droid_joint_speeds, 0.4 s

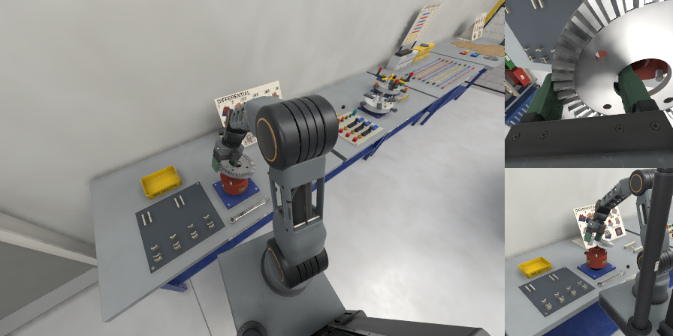R joints 0 15 112 27 61 -27, 453 73 1053, -8 39 -92, 18 -90 -40, 67. Torso joints 541. Base. Camera 11 137 1564, 58 -25 -77, -39 -92 0

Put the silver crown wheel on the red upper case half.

[-0.13, 0.05, 0.07, 0.05, -0.15, 0.05, 0.39, 0.000, 0.000, 0.000, 0.000]
